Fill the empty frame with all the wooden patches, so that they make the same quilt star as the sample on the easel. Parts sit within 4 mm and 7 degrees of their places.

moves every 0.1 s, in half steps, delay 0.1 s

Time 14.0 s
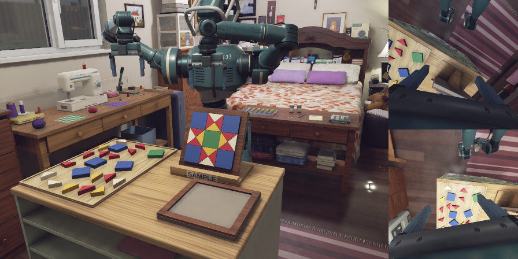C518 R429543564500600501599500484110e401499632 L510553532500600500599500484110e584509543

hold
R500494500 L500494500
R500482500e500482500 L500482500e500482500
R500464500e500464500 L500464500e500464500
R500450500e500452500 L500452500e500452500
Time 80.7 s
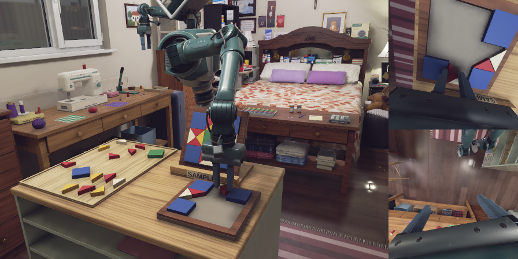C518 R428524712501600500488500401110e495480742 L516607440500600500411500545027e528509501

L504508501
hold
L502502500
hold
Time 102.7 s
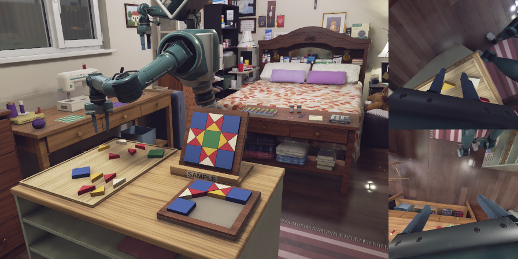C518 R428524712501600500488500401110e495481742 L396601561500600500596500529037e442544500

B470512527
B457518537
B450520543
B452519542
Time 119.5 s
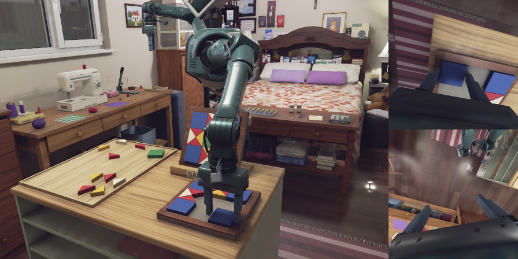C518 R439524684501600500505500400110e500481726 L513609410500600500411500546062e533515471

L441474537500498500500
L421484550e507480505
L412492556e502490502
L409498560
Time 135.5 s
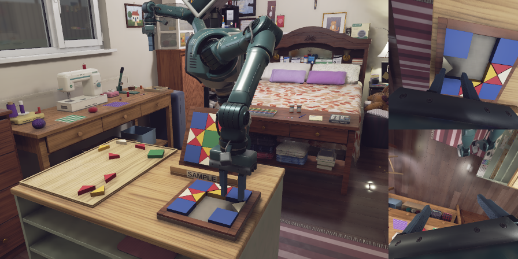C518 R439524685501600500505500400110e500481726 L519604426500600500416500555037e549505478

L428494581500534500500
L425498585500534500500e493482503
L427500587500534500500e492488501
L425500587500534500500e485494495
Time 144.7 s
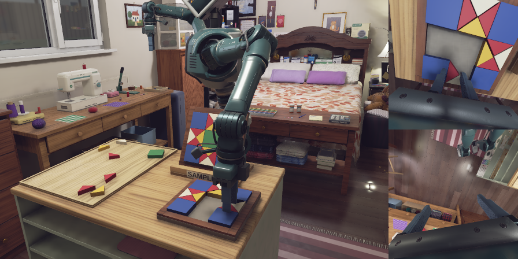C518 R439524685501600500505500400110e500481726 L519609420500600500546500589034e545510475

L482470509500512500503e513488506
L462470522500522500500e511488506
L439478537500530500500
L419488548500536500500
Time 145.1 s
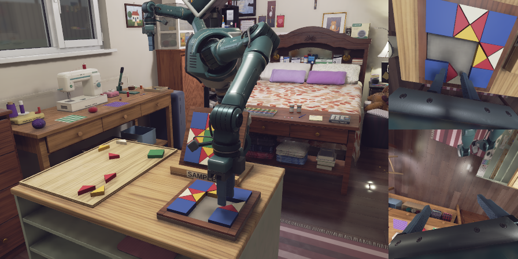C518 R439524685501600500505500400110e500480726 L515604422499600500554500584037e547508476

L408494552500538500500
L404500555500538500500
L404500555500538500500
L404500555500538500500
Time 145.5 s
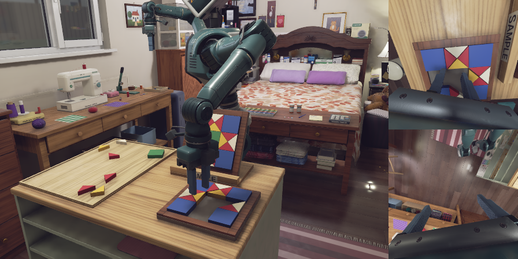C518 R439524685501600500505500400110e500481726 L497603432500600500574500567037e544507475

L404500555500538500500
L404500555500538500500
L406500553500538500500
L406500555500538500500
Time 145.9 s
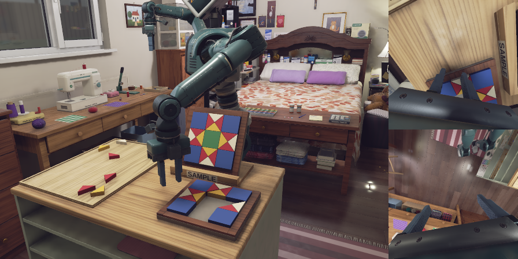C518 R439524685501600500505500400110e500480726 L477603444500600500590500544037e536511473

L404500555500538500500
L404500555500536500500
L406500555502536500500
L404500555502538500500
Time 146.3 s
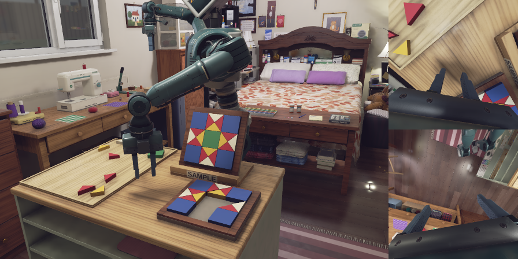C518 R439524685501600500505500400110e500480726 L457603455500600500598500519037e525519470

L404500553500538500500
L406502553500538500500
L413506550500538500500e423536512
L426514541500538502500
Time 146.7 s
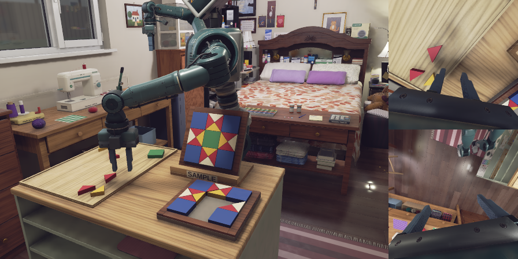C518 R439524684501600500505500400110e500481726 L437603467500600501600500491037e510529470

L442518533498536502500
L466524521498530500500
L482522511500522500500
L495516503
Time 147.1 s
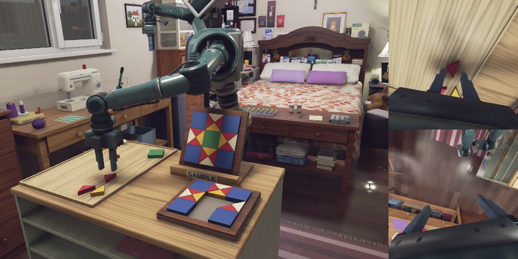C518 R439524685501600500505500400110e500481726 L425606474500600500594500467037e498534473

L500506500500504500500
hold
hold
L500510500
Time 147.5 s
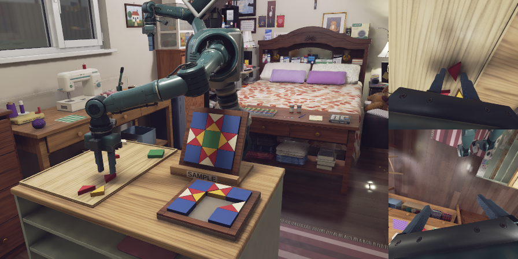C518 R439524684501600500505500400110e500481726 L424608475500600500592500462037e497535474

L500520500
L500520500
L500510500500500500485
L500504500
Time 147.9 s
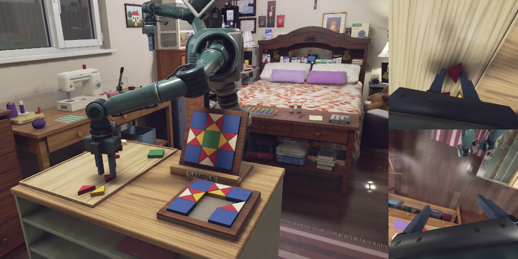C518 R439524684501600500505500400110e500481726 L424611474500600500592500462037e497536474

L500504500
hold
hold
L500502500500500500494
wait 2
L500482500
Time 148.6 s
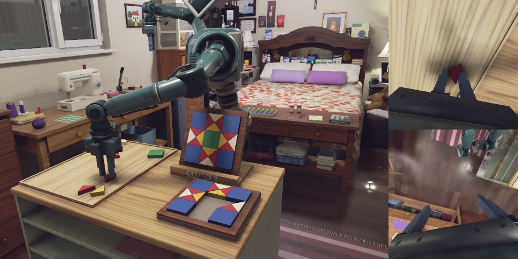C518 R439524685501600500505500400110e500481726 L424612474500600500592500462027e497536474

L504462499500496500500
L524448488500484500500
L549448476500470500500
L573462463502462500500
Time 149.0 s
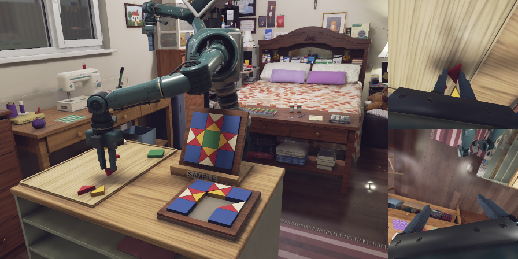C518 R439524685501600500505500400110e500481726 L426605474500600500594500466027e500533473

L590480456502462500500
L599494451500462500500
L603498450500462500500
L603500450500460500500
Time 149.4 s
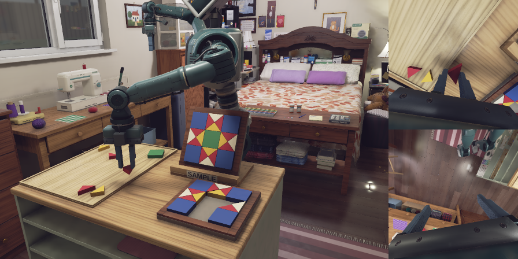C518 R439524684501600500505500400110e500481726 L444600465500600500600500493027e516525470

L603500450500460500500
L601500452500462500500
L603500450502462498500
L601500452502462498500e556466517
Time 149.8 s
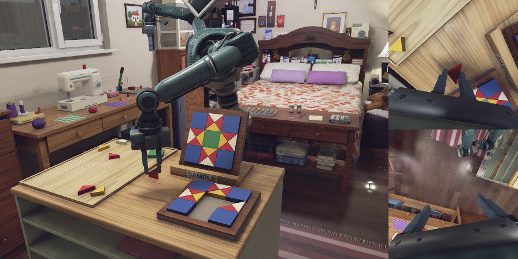C518 R439524684501600500505500400110e500481726 L468600453499600500597501524027e532514471

L602500450500462500500
L602500450500462500500
L603502450500460498500
L601500452500460500500
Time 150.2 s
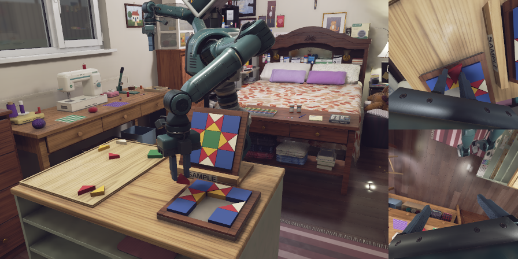C518 R439524685501600500505500400110e500480726 L489600443500600500587500550027e543507475

L602500450498460500500e538488518
L599502451500462500500e534496516
L595506455500462500500e526500512
L579512460500462500500e517506507
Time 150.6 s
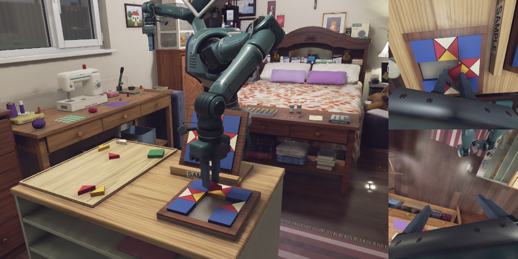C518 R439524685501600500505500400110e500480726 L510600433499600500569500572027e551504479

L562516470500462498500
L537520482500470498500
L520522489498478500500
L507514495498488500500
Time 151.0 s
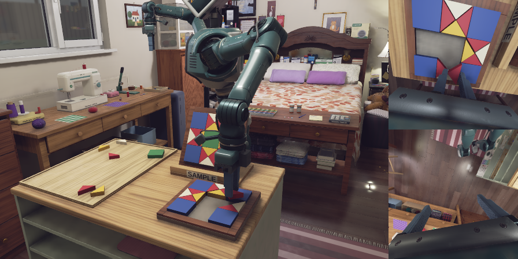C518 R439524684501600500505500400110e500481726 L521604427500600500549500587027e553505480

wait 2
L500500502
hold
L500504500
L500508500
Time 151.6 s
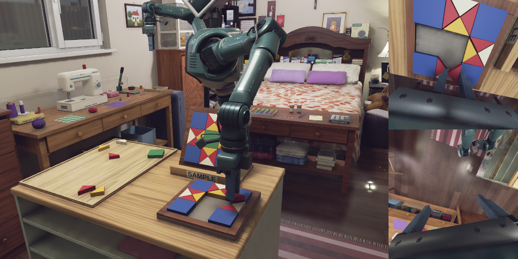C518 R439524684501600500505500400110e500481726 L521605427500600500546500589027e553506479

L500516502
L500518500
L502514500
L506508501
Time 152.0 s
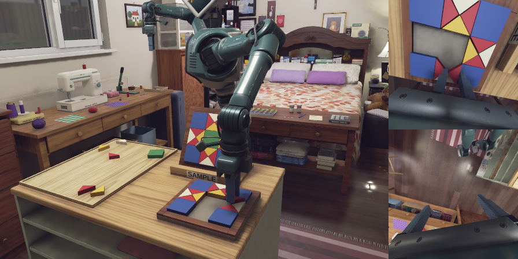C518 R439524685501600500505500400110e500480726 L522608427500600500546500589027e552507479

hold
L502502500
hold
L500502500502500500510
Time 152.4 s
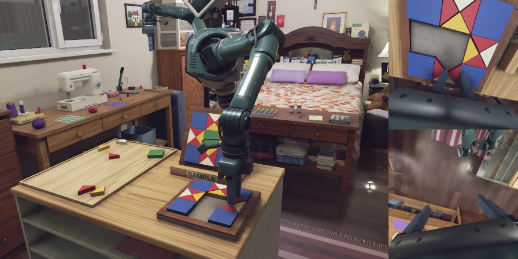C518 R439524685501600500505500400110e500480726 L522609427500600500546500589027e552507479

L500500500502500500507
L500500500500500500500
hold
hold
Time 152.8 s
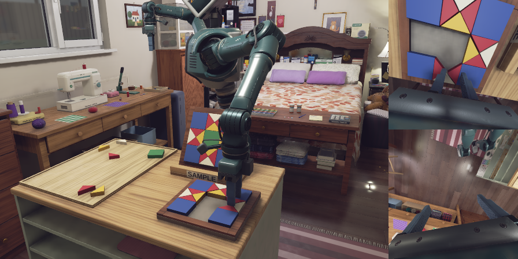C518 R439524684501600500505500400110e500480726 L522609427500600500546500589034e552508479

hold
L495484505
L487470516500500500503
L472468536
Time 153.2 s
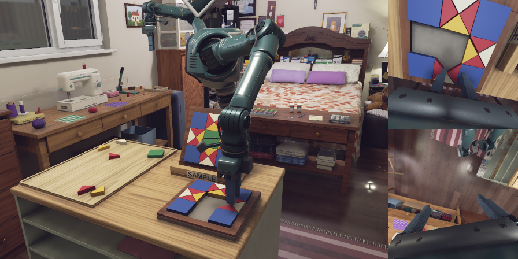C518 R439524684501600500505500400110e500481726 L521607428500600500546500589034e552507479

L456478558500498500500
L441488573
L434496582e493476505
L429500586e488482500
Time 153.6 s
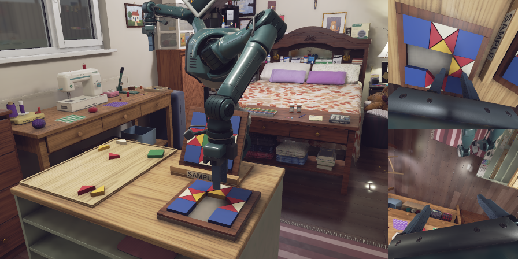C518 R439524685501600500505500400110e500480726 L512603440500600500546500589037e552500481

L429500588500498500500e482486497
L431500588
L431500588
L431500588
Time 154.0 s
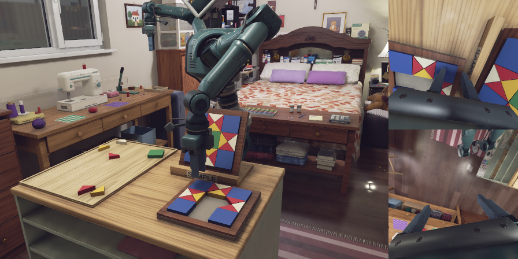C518 R439524685501600500505500400110e500481726 L497603458500600500545500589037e549497481

L431500586
L431500586500498500500
L429500588e463536476
L431500586e464548474
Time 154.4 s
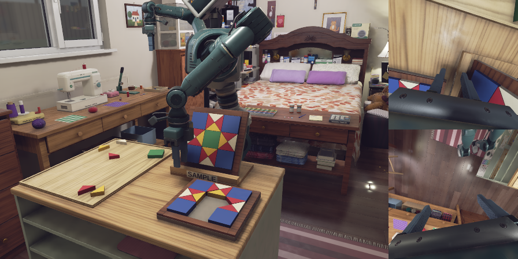C518 R439524685501600500505500400110e500481726 L483603477500600500544500590037e542499477

L431500586502498502500
L431500586
L429500588500498500500
L431500588
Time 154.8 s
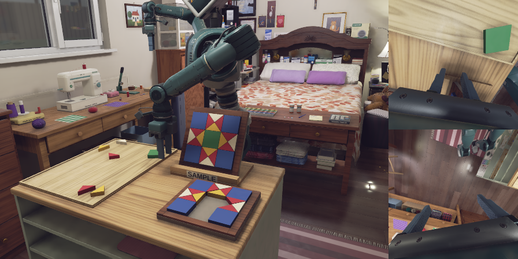C518 R439524684501600500505500400110e500480726 L471603493500600500544500590037e532509472

L431502586500498500500
L431500586
L431500586
L431500588500498500500
